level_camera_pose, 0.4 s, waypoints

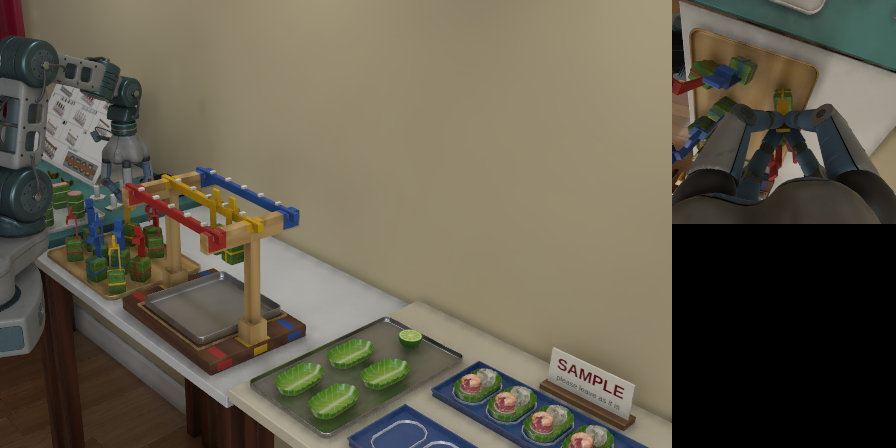R -483 745 1884, 0 100 0, 97 0 25, 9, tips 0 -13 156, 14 0 156, 0 14 156, -16 0 156. Base. Camera 879, 1 39 92, 100 -3 0
R379686721500600500597500525009t500500500i500500500m500500500r500500500 B500500500

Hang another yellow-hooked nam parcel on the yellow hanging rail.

R379681721500600500597500526000t500505498i490500495m500490495r510500495
